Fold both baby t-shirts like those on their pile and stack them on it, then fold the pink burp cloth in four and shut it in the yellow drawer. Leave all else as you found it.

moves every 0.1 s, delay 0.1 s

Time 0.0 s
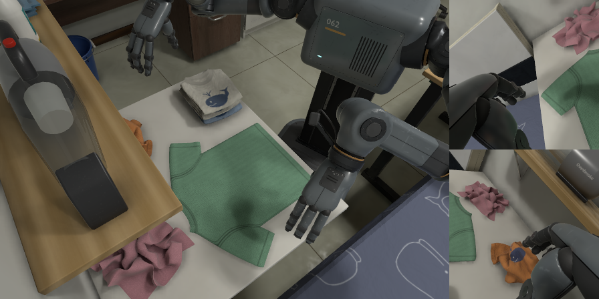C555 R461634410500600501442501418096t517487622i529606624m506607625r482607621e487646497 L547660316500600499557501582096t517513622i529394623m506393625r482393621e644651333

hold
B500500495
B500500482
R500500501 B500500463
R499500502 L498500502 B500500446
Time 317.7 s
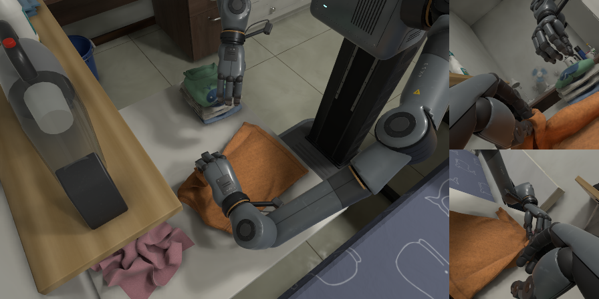C555 R508659398497599484489484402022t516528623i525566625m506566624r486566621e494566502 L494673352463568563535573441000t517456621i524442624m506443624r487446621e589623337

R500502494501487500500i500502500 L500498500
R501503494501487500500t500497500i500503500m500502500r500503500 L499498500
R501503494501487500500m500502500 L499498501
R500503495500487500500t500497500i500502500m500503500r500502500 L500498501
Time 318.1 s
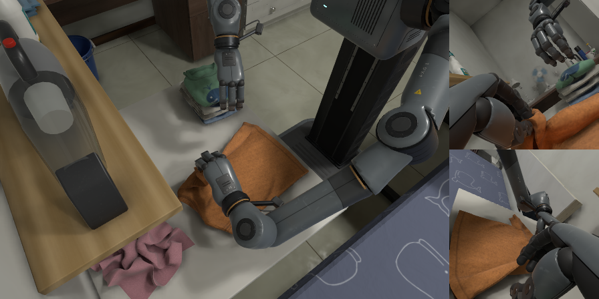C555 R509660395500599485508485401028t516525623i526569625m506569624r485569621e493566499 L493673352463568563535573441000t517456621i524442624m506443624r487446621e589623337

R500503495500486500500i500502500r500502500 L500498501
R500504495500486500500t500497500i500502500m500502500r500502500 L499498501
R500504495500486500500i500502500m500502500r500502500 L499498501
R500505495500486500500t500497500i500503500m500503500r500503500
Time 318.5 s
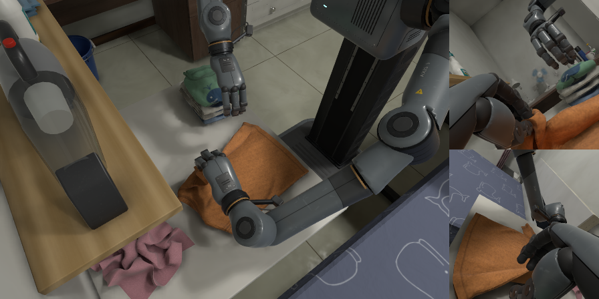C555 R509661393503599486528486405033t516522623i526571625m506572624r485572621e492568495 L493672352463568563535573441000t517456621i524442624m506443624r487446621e590622336

R500505495500485500500 L500498500
R501505495500485500500t501497500i500503500m500502500r500502500 L499497501
R500506495500484500500m500502500r500502500 L499497501
R500508495499482499500t500497500i500502500m500502500r500502500 L499497501
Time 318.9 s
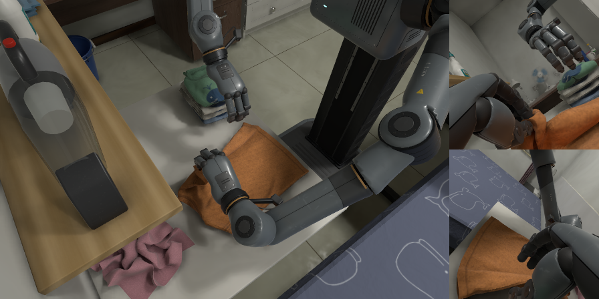C555 R509663391506599487546486412039t516519623i526574625m506574625r485574621e490570490 L493671353463568563535573441000t517456621i524442624m506443624r487446621e590622336

R499509495499482499500i500502500m500503500r500503500 L499497501
R499510495499483499500t500497500i500502500 L499498501
R500510495499484499500i500503500m500502500r500503500 L499498501
R500511496500485499500t500498500m500502500 L499497501
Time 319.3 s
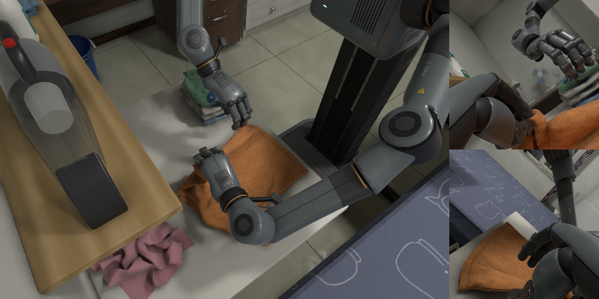C555 R509668389511599488570484430045t517516623i526577625m506578625r485578621e489575483 L492670353463569563535573441000t517456621i524442624m506443624r487446621e590621336

R500510497500487500500t500498500i500502500m500502500r500502500
R500511498500490500500 L500499500
R500511498499493500500i500501500 L500499501
R499511498499495500500
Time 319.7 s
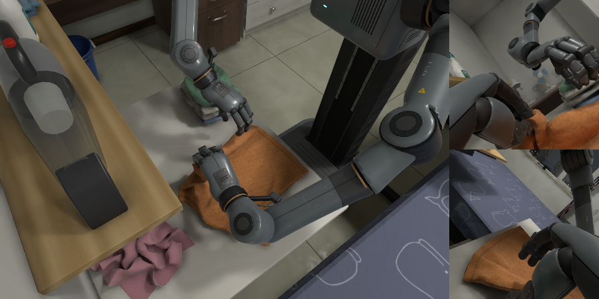C555 R509672388513599490580484443049t517514623i526579625m506580625r484580621e488580475 L492669353463568563535573441000t517456621i524442624m506443624r487446621e590621336

R500511500
R500510500
R500510500
R500511500
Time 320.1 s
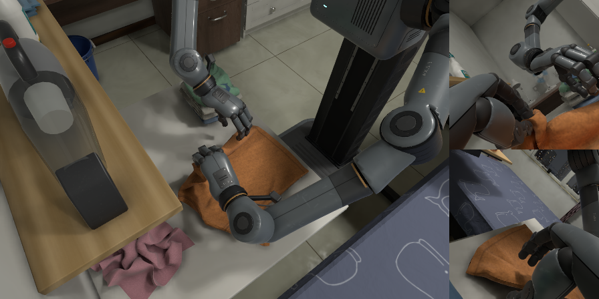C555 R509677387514599490583483446049t517514623i527580625m506580625r484580621e488584473 L492669353463568563535573441000t517456621i524442624m506443624r487446621e590621336

R500511500
R500510500
R500510500
R500509500
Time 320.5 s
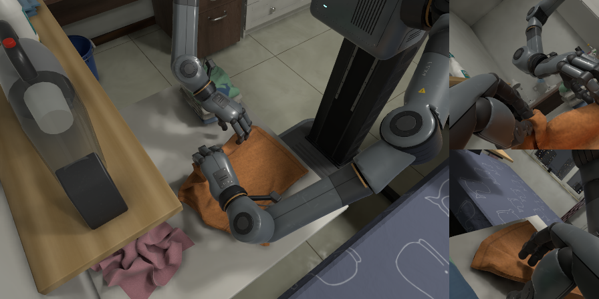C555 R509682387514599490583483446049t517514623i527580625m506580625r484580621e488587472 L492669353463568563535573441000t517456621i524442624m506443624r487446621e590621336

R500505500
hold
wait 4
R501500501
hold
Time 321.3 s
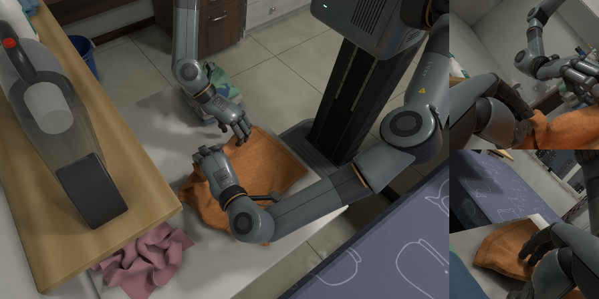C555 R508684387513599490583483446049t517514623i527580625m506580625r484580621e488589472 L492669353463568563535573441000t517456621i524442624m506443624r487446621e590621336

hold
R500499500
hold
R500500500500500499500t500498500i500502500m500502500r500502500
R501502500499500497500
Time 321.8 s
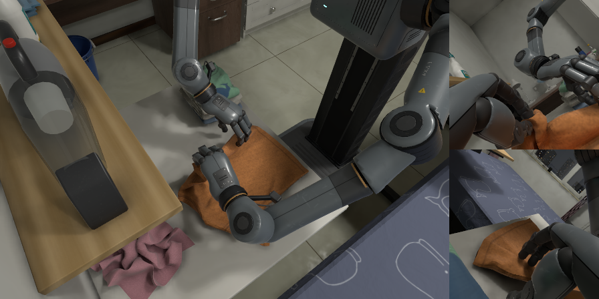C555 R509684387513599490583483446049t517514623i527580625m506580625r484580621e488589472 L492669353463568563535573441000t517456621i524442624m506443624r487446621e590621336

R502503499497500496500t500498500i500502500m500502500r500502500
R502503499496500495500t500498500i500502500m500502500r500502500
R503503499496500495500t500498500i500502500m500502500r500502500
R504503498497500495500t500497500i500502500m500503500r500503500
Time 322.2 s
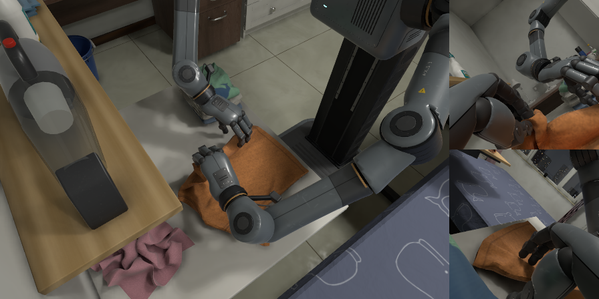C555 R509685387519597487582477447054t517512623i527582625m506582625r484582621e487592473 L492669353463568563535573441000t517456621i524442624m506443624r487446621e590621336

R505503497497500495500i500502500m500502500
R506502497497500495500t500498500i500502500m500502500r500502500
R507501497498500496500t500498500
R507501497498500497500
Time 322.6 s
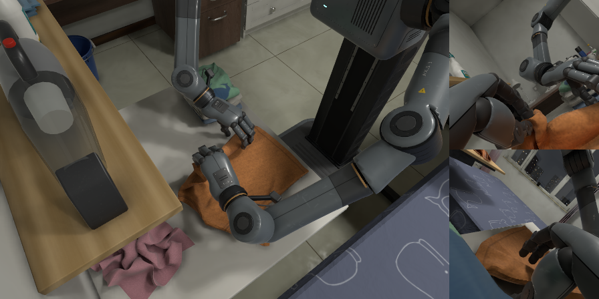C555 R512686386526595482580468449059t517509623i527584625m506585625r484585621e487597474 L492669353463568563535573441000t517456621i524442624m506443624r487446621e590621336

R508500496498500498500i500501500m500501500r500501500
R508500495499500498500
R508500494499500498500
R508500494
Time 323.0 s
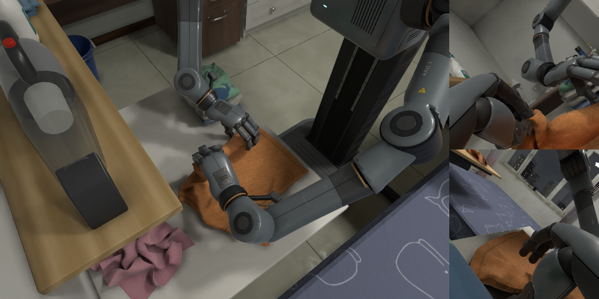C555 R515686384530593480578464449062t516508623i527586625m506586625r484586621e488599473 L492669354463568563535573441000t517456621i524442624m506443624r487446621e590621336

R507500495
hold
Rt501500500
R501500500
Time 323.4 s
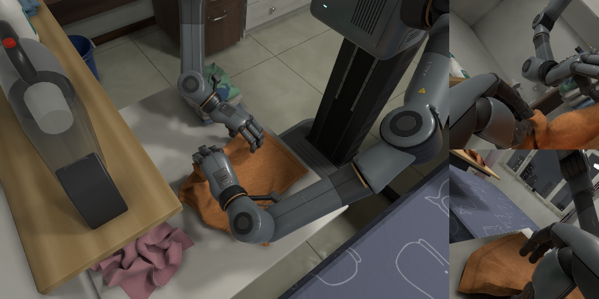C555 R518686382530593480578464449062t516508623i527586625m506586625r484586621e488600472 L492669353463568563535573441000t517456621i524442624m506443624r487446621e590621336

hold
Rt500500501m500499500
R502499498500501500500
R504499497500502500500t500501500i500499500m500500501r500498500
R504499497500503500500t500506500i500497500m500499500r501494500
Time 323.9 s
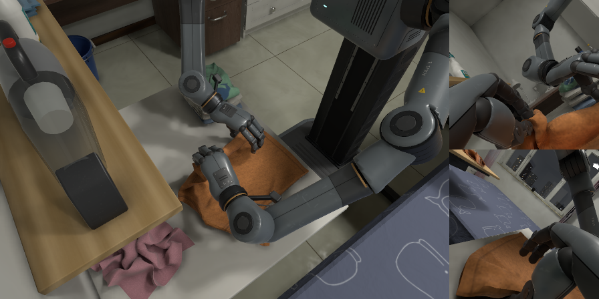C555 R518685382530593480578463449062t517507624i527586625m506585625r484586621e488600472 L492669354463568563535573441000t517456621i524442624m506443624r487446621e590621336

R503498498t500511499i500494500m500498499
R502496499t500500499i500498500m500498500r500499500
R501495499t500501500i500498500m500498500r500498500
R501495500t500506500i500495500m500496500r500495500
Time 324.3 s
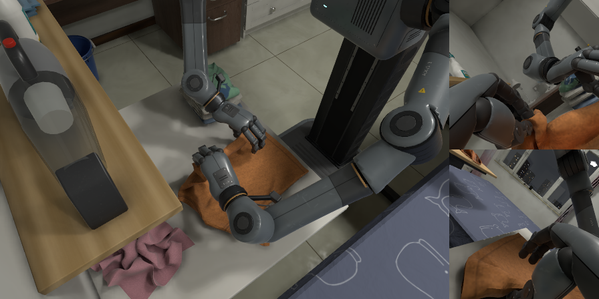C555 R520684381530593479576463447053t517513623i527582625m506584625r484581621e488600473 L492669354463568563535573441000t517456621i524442624m506443624r487446621e590621336

R501494500t500504500m500495500r500496500
R501494500m500495500
R501495500t500501500m500499500r500496500
R500495500t500508499i500496499m500499499
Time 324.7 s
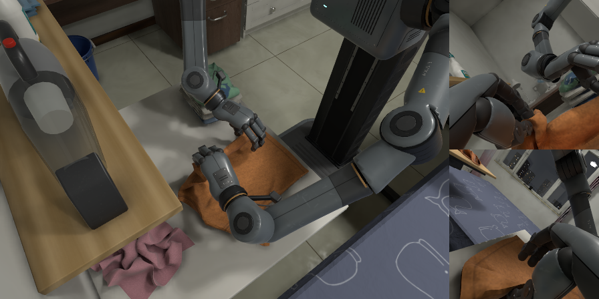C555 R520682381530593479577463447044t517517623i526577625m506578625r485577621e488598473 L492669353463568563535573441000t517456621i524442624m506443624r487446621e590621336

R499495501t500503500i500495500m500495500r500495500
R500496501501500501500t500503500m500496500r500496500
R500496501501500502500t500502501i500496501m500494501r500495500
R499497501501500502500i500496500m500495500r500496500
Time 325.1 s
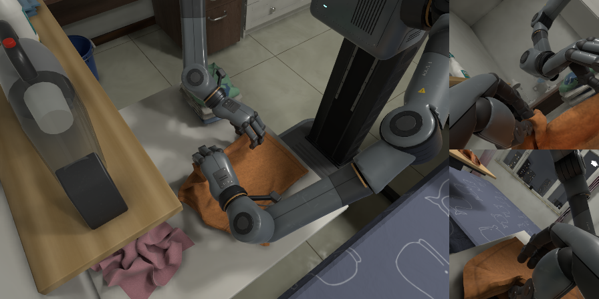C555 R520680381529594480577465447035t517522623i526572625m506574624r485571621e487597473 L492669354463568563535573441000t517456621i524442624m506443624r487446621e590621336

R499498501t500504500i500495500m500495500r500495500
R499499501501500501500t500505500i499494500m500495500r500496500
R499500501501500501500t500505500m500495500r501494500
R499500501501500501500t500504500i499495500m500495500
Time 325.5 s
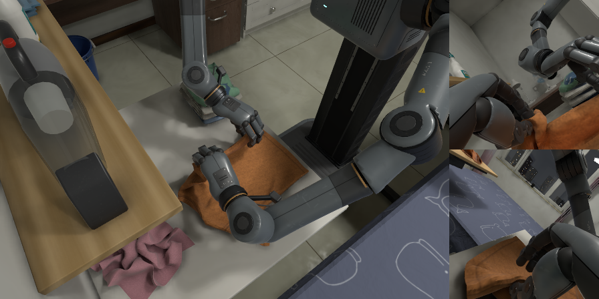C555 R519679381527594480577466446026t517526624i525567625m506569625r486566621e487595473 L492669353463568563535573441000t517456621i524442624m506443624r487446621e590621336

R498500501501500501500t500505500i499494500m500495500r501494500
R498500501t500505500i499494500m500495500
R498500502500500501500t500505500i499494500m500495500r500495500
R498500502t500505500i499494500m500495500r501494500
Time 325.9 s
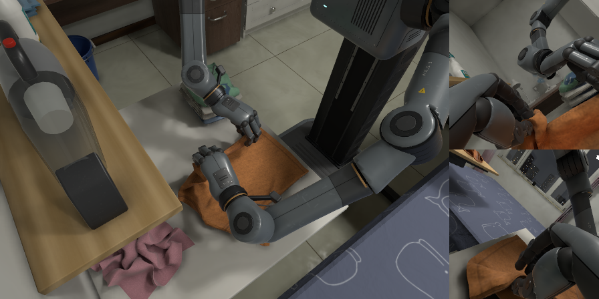C555 R518679382526595482578468446012t517532624i525559625m506561625r486559621e487594473 L492669353463568563535573441000t517456621i524442624m506443624r487446621e590621336

R498499502501500501500t500505500i499494500m500495500r501494500
Rt500505500i499493500m500495500r501494499
Rt500505500i499493499m500495500r501494499
R500500500t500506500m500494500
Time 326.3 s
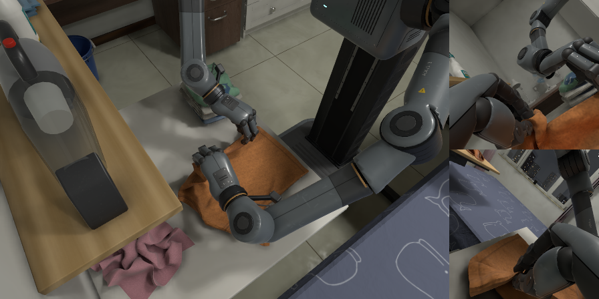C555 R518679382525595482578470446002t517537624i524553626m506556625r487552621e487593474 L492669354463568563535573441000t517456621i524442624m506443624r487446621e590621336

Rt500508499m500494499r500497500
Rt500505498i500497499m500496499
Rt501513496i499492497m500497498
Rt502520493i499488495m500495497
Rt503524491i499486494m500494497
hold
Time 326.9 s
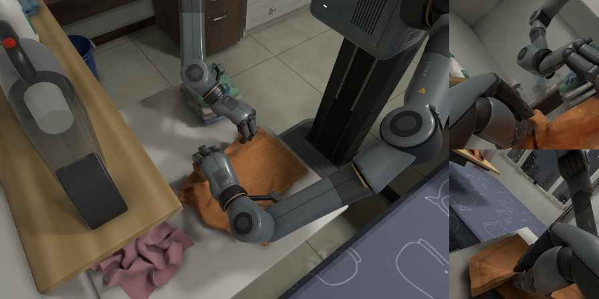C555 R518679382525595482578470446000t516538625i524552625m506551625r487548621e487593474 L492669353463568563535573441000t517456621i524442624m506443624r487446621e590621336

Rm500494497
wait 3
Re499510506 Le500499500
Re499521511
Re500524512
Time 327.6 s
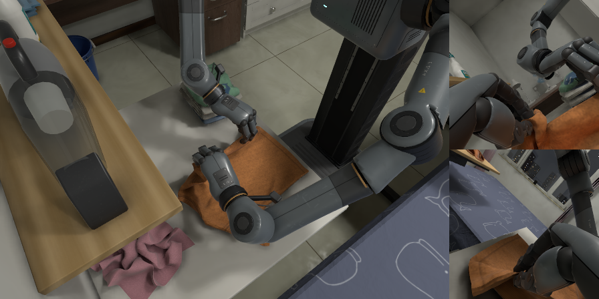C555 R518679382525595482578470446000t516539624i524552625m506551625r487548621e487594474 L492669353463568563535573441000t517456621i524442624m506443624r487446621e590620336

R500500500e502524513
Re503525512
Re503524509
Re504523509
